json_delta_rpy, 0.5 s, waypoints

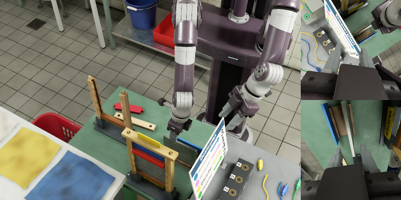R 495 4 190, 0 -11 -99, 100 1 -1, 43. L 478 184 377, 29 -34 -90, -67 -74 7, 43. Base. Camera 1184 375 1305, -53 -37 -76, -53 85 -5

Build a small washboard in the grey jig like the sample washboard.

{"right": {"position": {"x": 0.9, "y": -1.7, "z": -58.7}, "rotation": {"roll": 0.6, "pitch": -0.3, "yaw": -0.5}}, "left": {"position": {"x": 0.4, "y": 0.3, "z": -0.2}}, "base": {"forward": 0.1, "left": 0.0, "turn_left": 0.0}}
